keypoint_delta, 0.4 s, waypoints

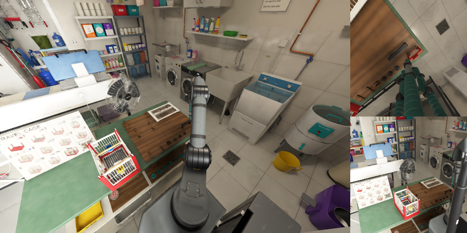R 144 646 734, -1 100 -1, 78 1 63, 30. Base. Camera 798, 0 66 75, 100 0 0

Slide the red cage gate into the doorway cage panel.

R516503510501500501503500500
